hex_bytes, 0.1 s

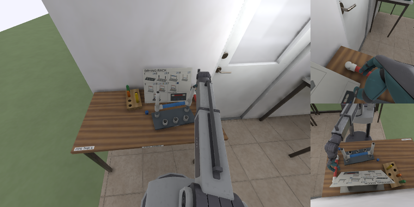R 335 645 734, -42 82 40, 90 44 5, 41, tips 15 19 122, 24 75 123, 7 76 123, -9 31 78, -19 32 71. Base. Camera 776, 0 74 67, 100 0 0

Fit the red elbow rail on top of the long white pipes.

7588EF8178177C98018E3800800800800800800800800800800800800800800800800800800
